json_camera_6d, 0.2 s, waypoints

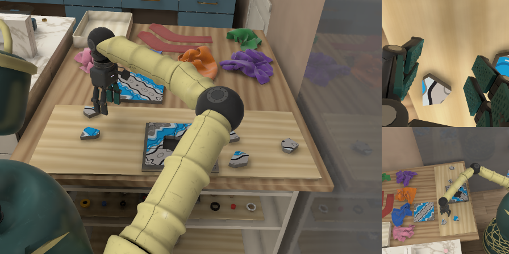R -289 -80 1263, -7 80 60, -42 52 -74, 63. Base. Camera 1615, 6 -79 -60
{"arm": {"position": [-0.289, -0.080, 1.263], "rotation": [0.905, 0.301, -0.300, -0.420, 0.524, -0.741], "gripper": 0.063}, "base": [0.000, 0.000, 0.000]}

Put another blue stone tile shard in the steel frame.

{"arm": {"position": [-0.335, -0.088, 1.278], "rotation": [0.957, 0.225, -0.183, -0.282, 0.567, -0.774], "gripper": 0.063}, "base": [0.000, 0.000, 0.000]}
